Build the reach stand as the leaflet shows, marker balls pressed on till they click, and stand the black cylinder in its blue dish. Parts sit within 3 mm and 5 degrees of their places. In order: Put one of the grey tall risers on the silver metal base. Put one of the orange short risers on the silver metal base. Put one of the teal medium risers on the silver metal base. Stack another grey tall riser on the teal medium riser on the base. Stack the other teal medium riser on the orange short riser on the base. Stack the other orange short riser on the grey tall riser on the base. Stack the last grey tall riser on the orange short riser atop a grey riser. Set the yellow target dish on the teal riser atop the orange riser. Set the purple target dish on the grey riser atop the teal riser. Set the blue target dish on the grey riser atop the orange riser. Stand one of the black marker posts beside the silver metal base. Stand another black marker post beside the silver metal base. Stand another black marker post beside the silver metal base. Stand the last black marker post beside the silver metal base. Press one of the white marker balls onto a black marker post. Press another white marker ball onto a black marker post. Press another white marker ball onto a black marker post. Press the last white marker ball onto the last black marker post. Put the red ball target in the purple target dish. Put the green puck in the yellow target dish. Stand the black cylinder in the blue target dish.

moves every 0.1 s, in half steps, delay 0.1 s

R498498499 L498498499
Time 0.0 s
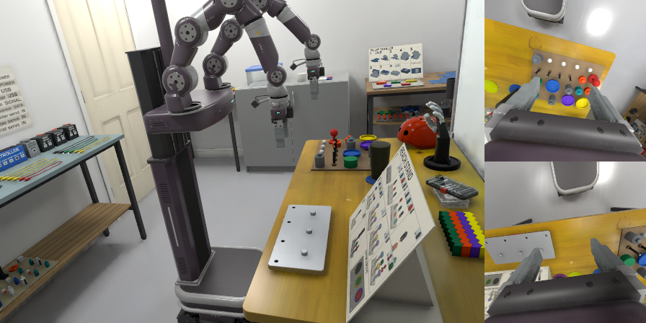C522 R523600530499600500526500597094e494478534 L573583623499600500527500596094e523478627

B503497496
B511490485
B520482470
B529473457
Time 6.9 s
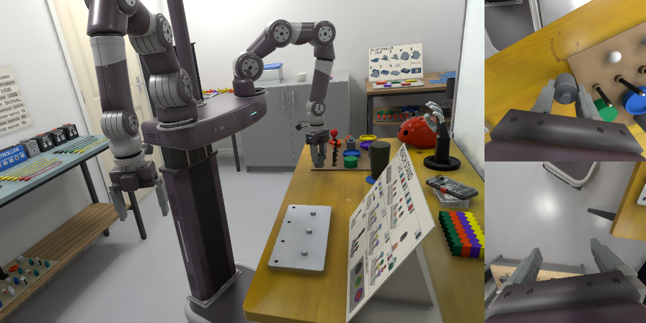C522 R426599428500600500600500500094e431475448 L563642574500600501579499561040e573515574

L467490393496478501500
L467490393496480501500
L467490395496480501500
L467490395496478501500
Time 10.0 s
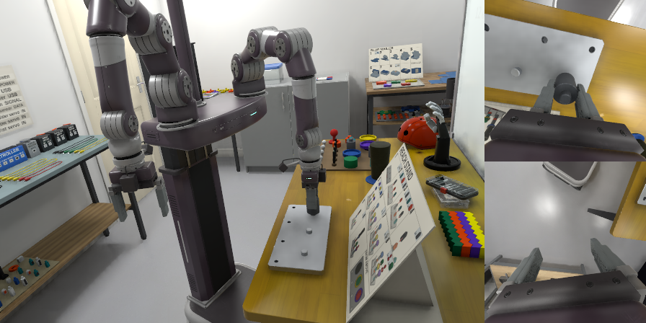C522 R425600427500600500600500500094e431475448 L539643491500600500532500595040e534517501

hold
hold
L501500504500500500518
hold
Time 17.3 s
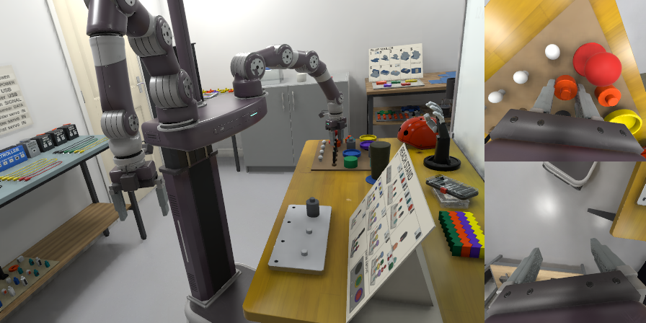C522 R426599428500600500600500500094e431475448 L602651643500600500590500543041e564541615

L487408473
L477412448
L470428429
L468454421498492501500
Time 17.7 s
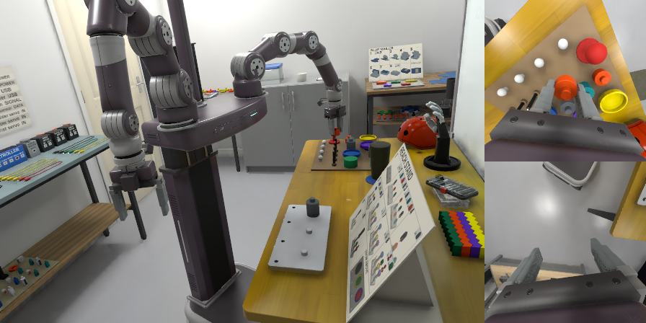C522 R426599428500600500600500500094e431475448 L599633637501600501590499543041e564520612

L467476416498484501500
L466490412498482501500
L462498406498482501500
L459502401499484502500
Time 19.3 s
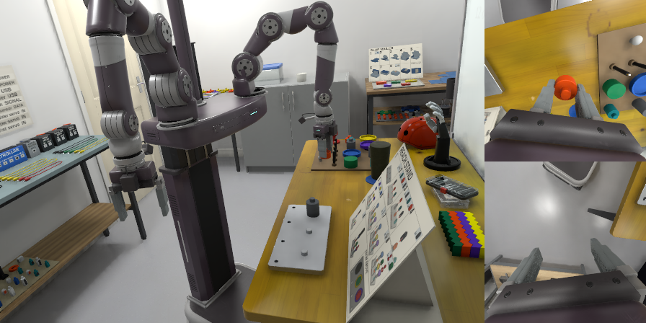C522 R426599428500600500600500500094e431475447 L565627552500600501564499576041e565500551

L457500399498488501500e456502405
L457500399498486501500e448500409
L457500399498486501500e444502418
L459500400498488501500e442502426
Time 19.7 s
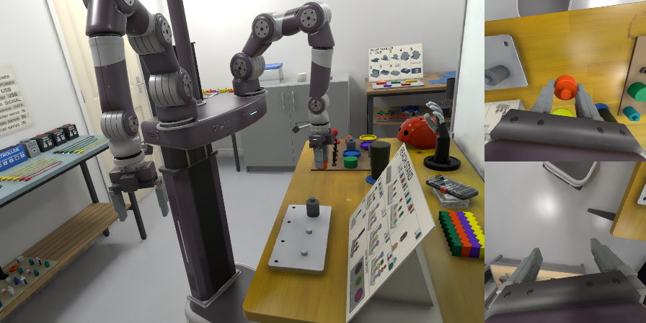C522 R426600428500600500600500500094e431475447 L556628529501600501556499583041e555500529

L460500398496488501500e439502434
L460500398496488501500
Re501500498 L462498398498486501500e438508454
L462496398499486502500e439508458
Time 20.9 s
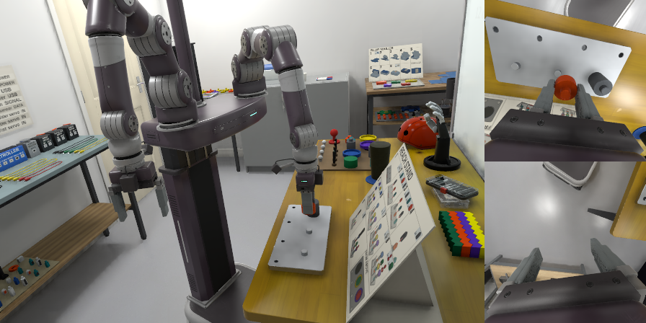C522 R425600427500600500600500500094e431475448 L532636469501600501532499595041e523515497

L494526490
L497512497
hold
L499498502
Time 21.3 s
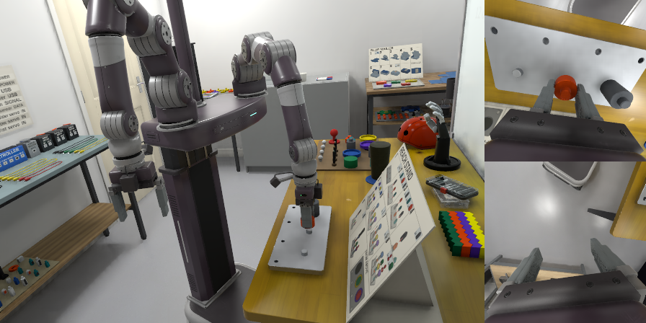C522 R426600428500600500600500500094e431475448 L531643465500600500532500595041e522523495

hold
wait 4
L501498504
hold
hold
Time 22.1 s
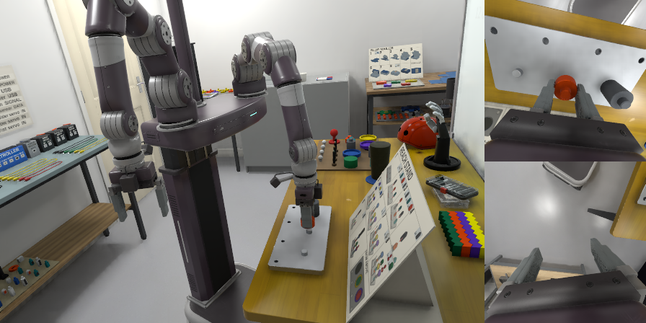C522 R425600427500600500600500500094e431475448 L531643466500600500532500595041e522523495

hold
L501510502
L503522503
L503522503
L501518502
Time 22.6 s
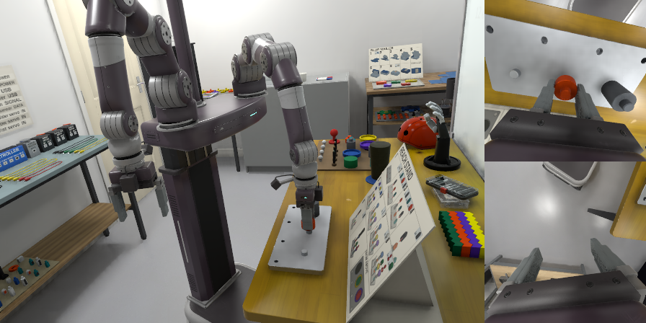C522 R425600427500600500600500500094e431475448 L531646466500600500532500595041e523525495

L501516504
L499514504
L499508504
hold
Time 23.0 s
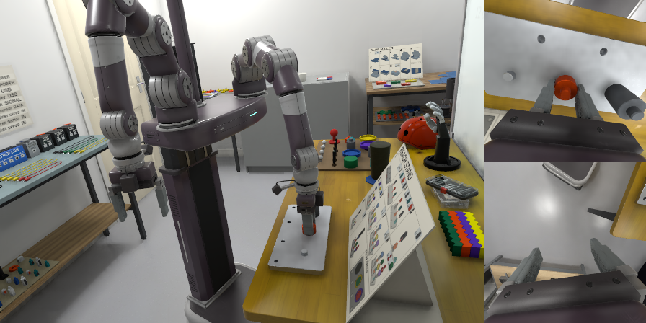C522 R425600427500600500600500500094e431475448 L531650466500600500532500595041e523529494

hold
L501502504500500500518
hold
hold
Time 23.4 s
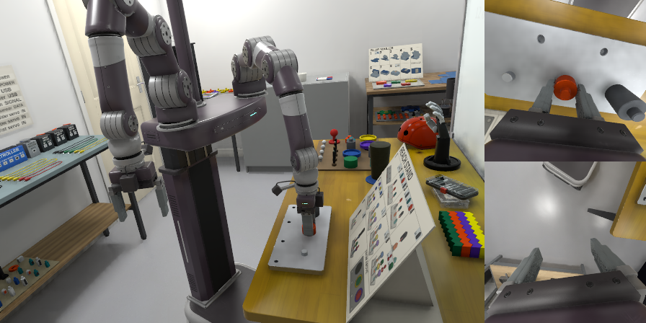C522 R425600427500600500600500500094e431475448 L531650466500600500532500595058e523529494

hold
hold
hold
L499474502
L502448507
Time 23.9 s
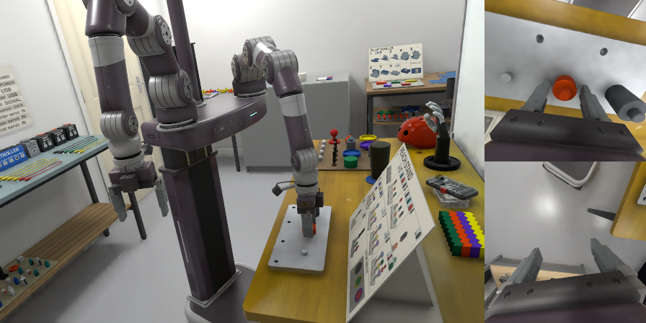C522 R425600427500600500600500500094e431475448 L531650466500600500532500595059e523530494

L509426519
L519416536
L532432557500504500500
L539458569502510501500
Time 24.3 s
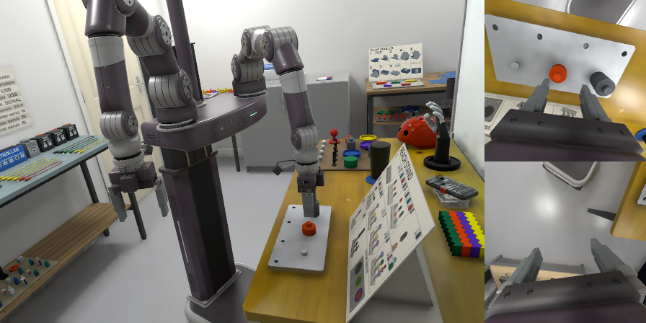C522 R425600427500600500600500500094e431475448 L534634471501600499533501595059e524515498

L537480568502520501500
L536494564502530501500
L542500574502530501500
L550502589501528498500
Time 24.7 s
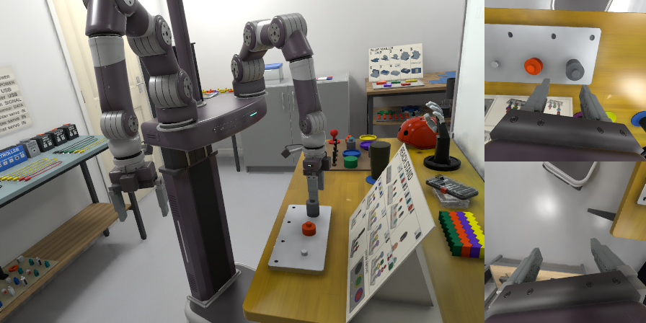C522 R426600427500600500600500500094e431475448 L543630486500600500549501587059e532507505

L556504598501526498500
L556504598501524498500
L556502598502526499500
Re501500498 L556502598502526501500e556500567
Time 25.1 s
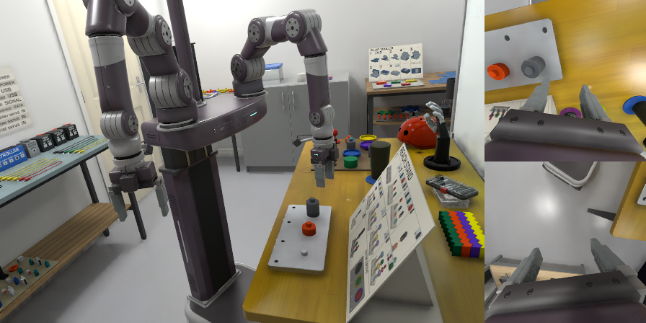C522 R426599428500600500600500500094e431475448 L555631507500600499565500576059e545505515

Re501500496 L558504597500524500500e546504581
Re501500496 L558502597500524500500e535506591
Re501500496 L558502597500526500500e533506590
L558502597500526500500e536506587
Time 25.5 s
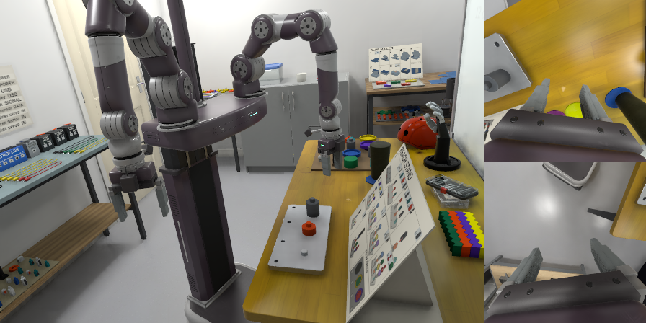C522 R426600427500600500600500500094e430475447 L567632528500600500579500562059e556505532

Re501500498 L558502599500526500500e534506586
L556502596500526500500
L551502587501528498500
L547502577502532499500
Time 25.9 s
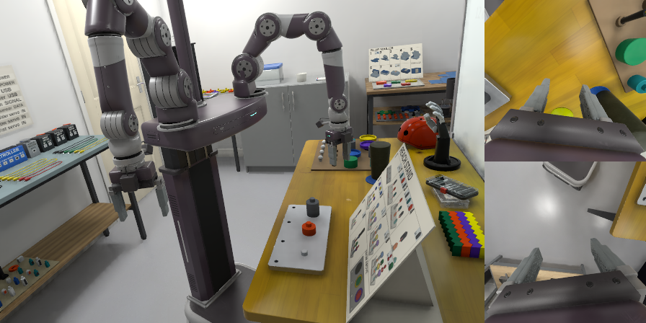C522 R426599428500600500600500500094e430475447 L579633548499600499590501544059e564507551

L559502572502528499500
L572502572502522499500
L586502563502520499500
L598504552502518499500
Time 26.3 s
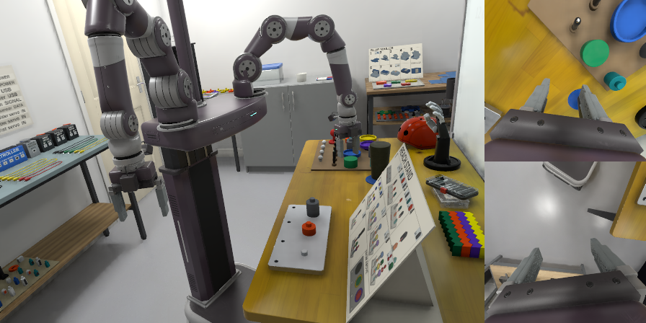C522 R426599428500600500600500500094e430475447 L593634563499600499597501525059e569510564

L603502541502520499500
L603502533501522498500
L587506524501520498500
L564508518501514498500
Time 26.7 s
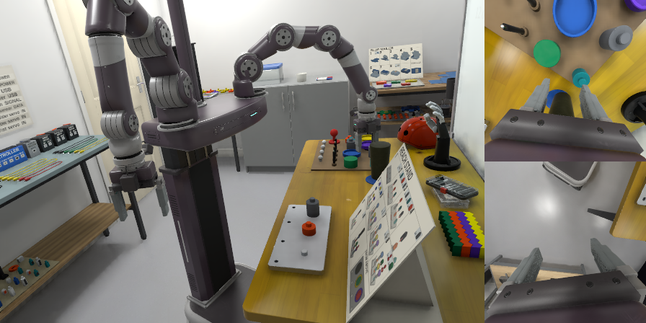C522 R426599428500600500600500500094e430475447 L615635572499600499600501510059e575519570

L540512511501506496500
L521514506501502496500
L510508503
hold
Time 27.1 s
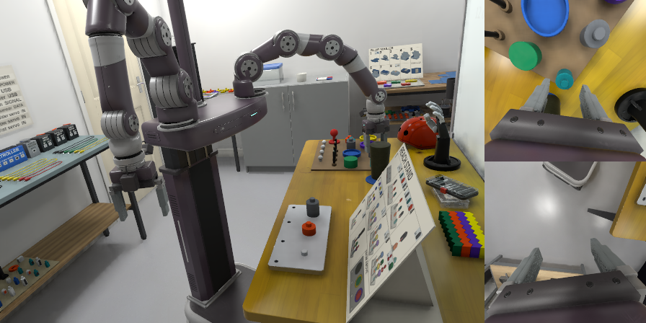C522 R426599428500600500600500500094e430475447 L623638574500600500600501505059e577527572

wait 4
L498498499
hold
hold
hold
L495516495
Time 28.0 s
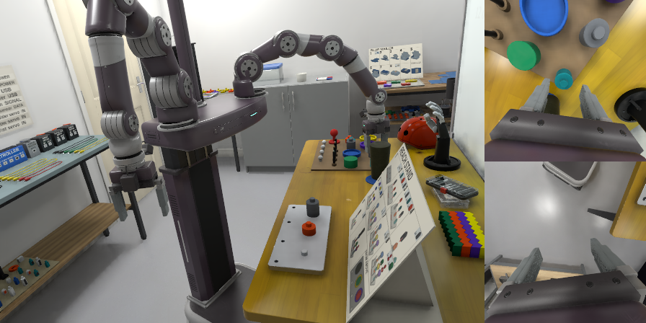C522 R426599428500600500600500500094e430475447 L623638573500600500600500505059e577528572

L494534492
L495546495
L499548498
L498538499
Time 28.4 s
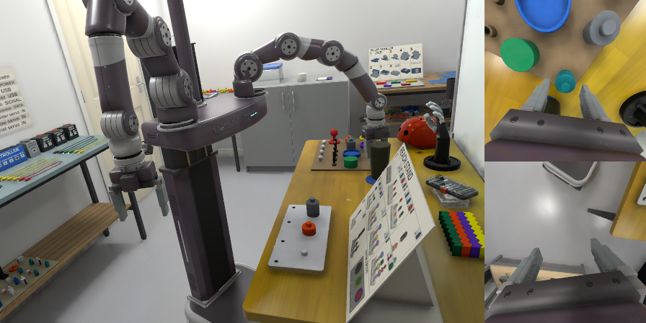C522 R426599428500600500600500500094e430475447 L622645572500600500600500505059e578534571

L498524499
L498510501
hold
L498498499
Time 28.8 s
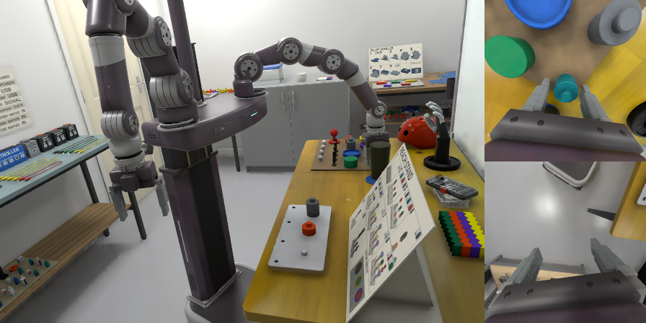C522 R426599428500600500600500500094e430475447 L622651572500600500600500505059e578540571

hold
L498500501500500500460
L498498501500500500460
L498498501500500500460
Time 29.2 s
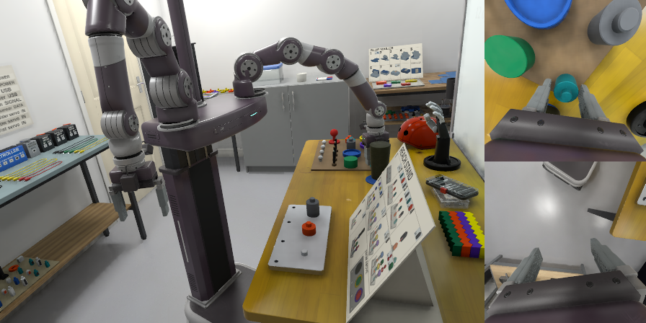C522 R426599428500600500600500500094e430475447 L622651572500600500600500505041e578540571

hold
L500494500
L500476500
L498452501
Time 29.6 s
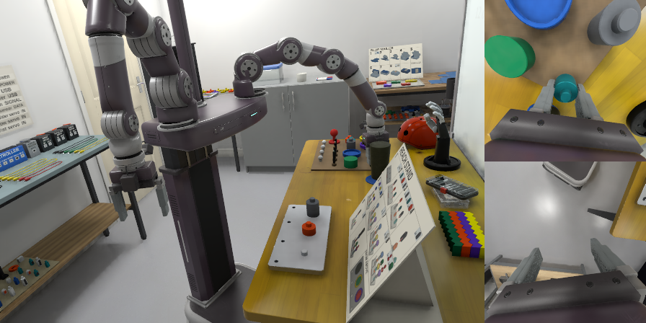C522 R426599428500600500600500500094e430475447 L622650572500600500600500505041e578539571

L492424500
L482406497
L458410493499494502500
L433428486499488502500
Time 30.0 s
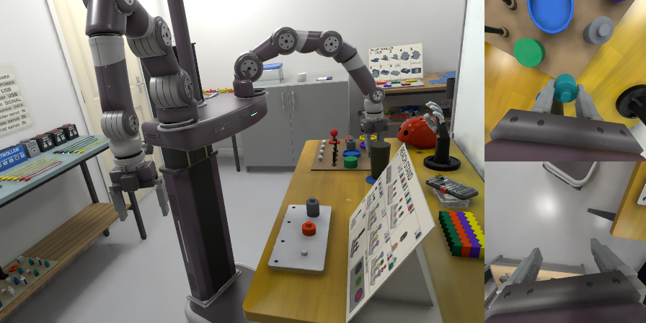C522 R426599428500600500600500500094e430475447 L619634571501600500600499505041e576524570

L412456480499484502500
L399482476499480504500
L397498467499480504500
L403502454499484502500
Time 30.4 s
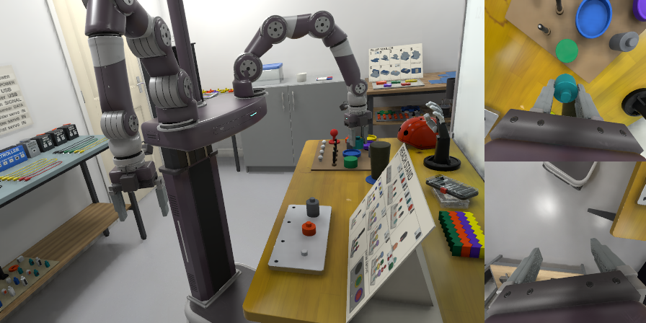C522 R426599428500600500600500500094e430475447 L600626566501600500598499519041e569507568

L415504441499484502500
L425504432499482502500
L441504430498476501500
L452502427498472501500
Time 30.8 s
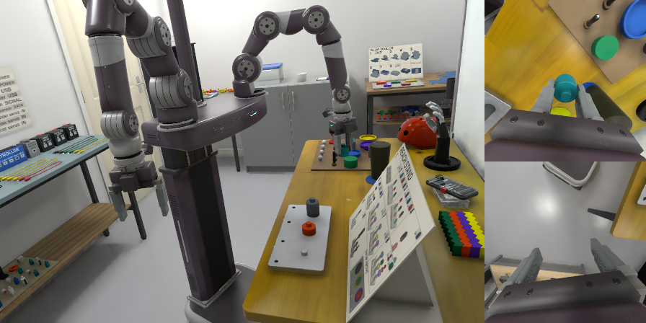C522 R426599428500600500600500500094e430475447 L582627553500600501595499532041e564502558

L452502418498474501500
L450504410498478501500
L447504405498478501500
L448502403498478501500
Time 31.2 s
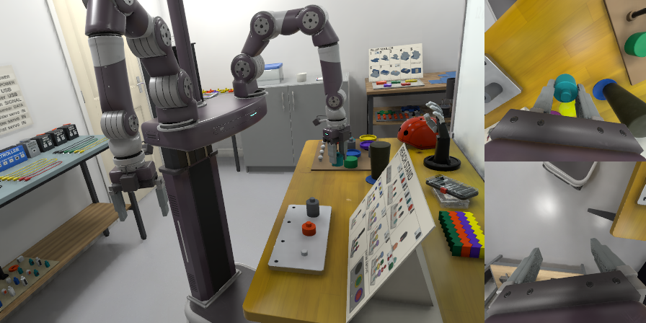C522 R426599428500600500600500500094e430475447 L572628534500600500587500550041e559502543

L447502405498480501500
Re501500498 L449502405499480502500e450508432
L449502405500478500500
L447502405498478499500
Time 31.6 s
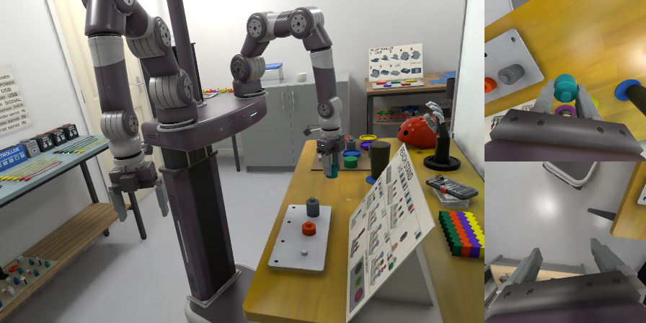C522 R426599427500600500600500500094e430475447 L561628513500600501578499563041e550503527

L447504405496480501500
L447502405497480503500
L447502405498478501500
L447502407498478501500
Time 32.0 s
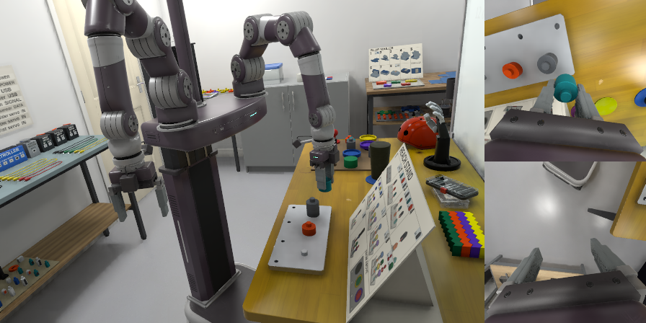C522 R425600427500600500600500500094e430475447 L550629492500600501566499575041e538506514

L449502407498480501500
L449502405498480501500
L447502405498478501500
L447502405498478501500
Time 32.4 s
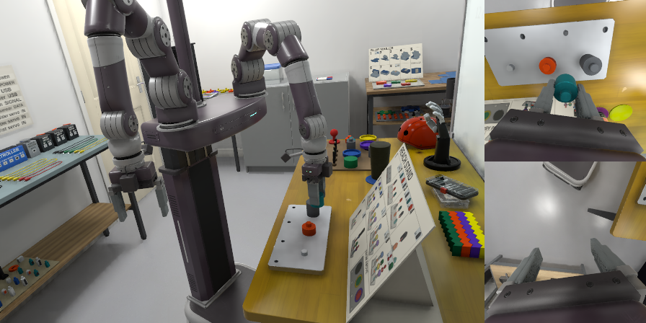C522 R425600427500600500600500500094e430475447 L539630471501600501553499585041e528511504

L449502405498478501500
L450502410498480501500
L455506421498480501500
L464512436496480501500
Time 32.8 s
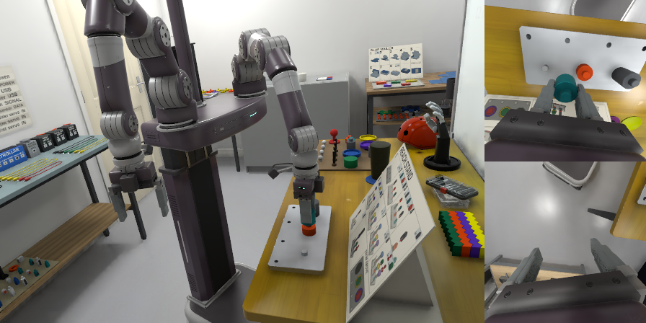C522 R425600427500600500600500500094e430475447 L528631451500600501539499592041e519520496

L474530451
L482546466498496499500
L490542483
L497528495
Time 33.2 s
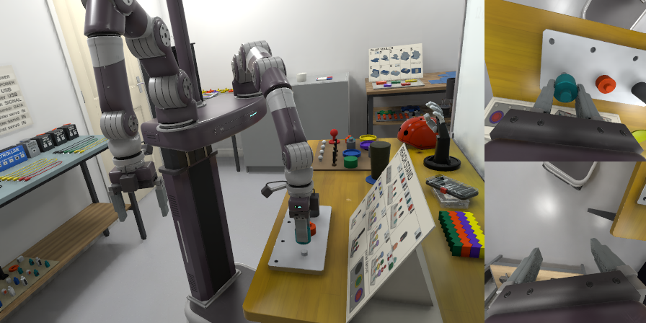C522 R425600427500600500600500500094e430475447 L523639441500600501532499595041e515533492

L499512502
L499502504
hold
hold
hold
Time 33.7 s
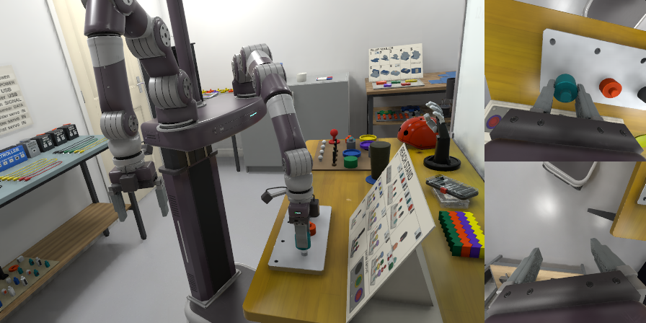C522 R425600427500600500600500500094e430475447 L523642441500600500532500595041e514537492

hold
hold
hold
L501498504
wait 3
L501510502
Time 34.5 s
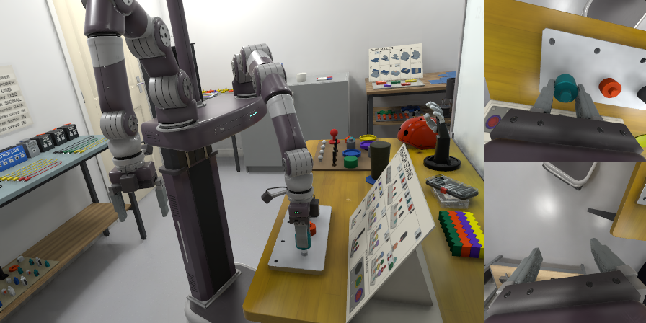C522 R425600427500600500600500500094e430475447 L523642441500600500532500595041e514537492

L501522502
L501524502
L501518502
L499516502
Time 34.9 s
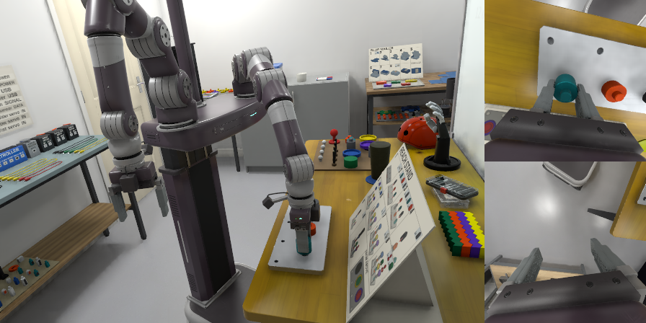C522 R425600427500600500600500500094e430475447 L523646441500600500532499595041e514541492

L499516502
hold
L501500502
hold
hold
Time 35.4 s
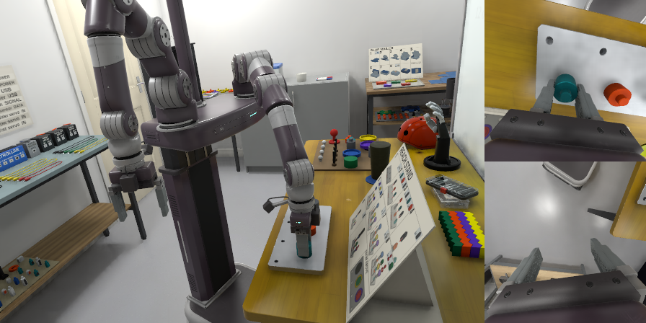C522 R425600428500600500600500500094e430475447 L523649441500600500532500595041e514545492

L499502504500500500518
hold
L499500502
hold
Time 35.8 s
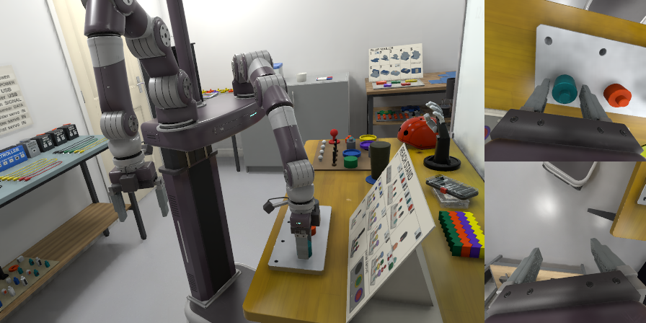C522 R426600427500600500600500500094e430475447 L523649441500600501532499595059e514545492

hold
hold
L501476502
L503450505
L506424516
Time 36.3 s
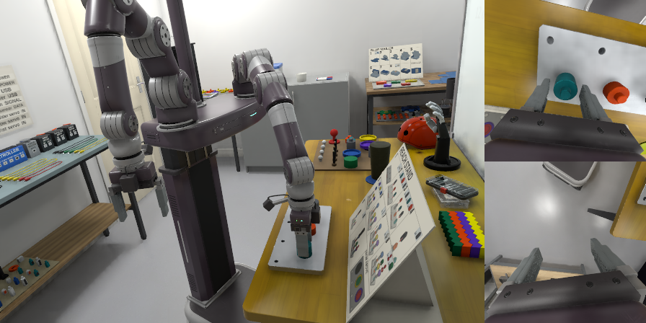C522 R425600427500600500600500500094e430475447 L523646441500600500532500595059e515543492

L510410530
L521414551
L533432569
L537456577502492501500
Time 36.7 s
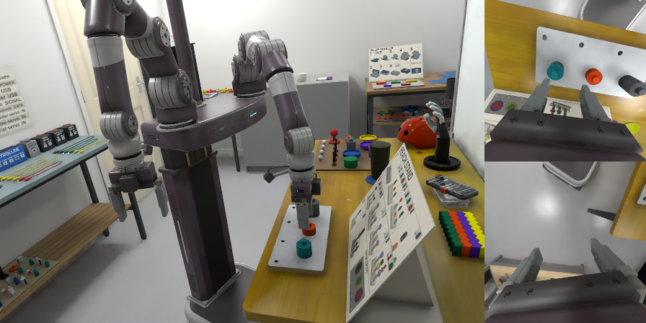C522 R425600427500600500600500500094e430475447 L527628449500600499532501595059e516522494

L536478579502482501500
L538494581502480501500
L541500586502480501500
L545502593502482501500
